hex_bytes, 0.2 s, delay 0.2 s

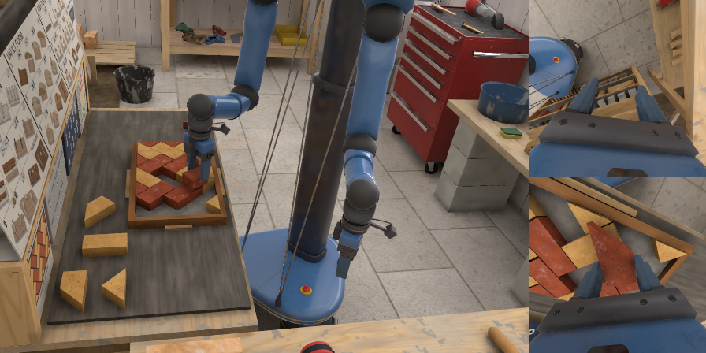R -125 861 1330, -1 100 1, 69 1 -73, 56. L 297 880 975, 0 100 0, -37 0 -93, 66. Base. Camera 971, 5 54 84, 100 -10 0

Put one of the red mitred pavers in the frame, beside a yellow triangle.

7DF8808227F880477A9828008008008008008004BB800800800
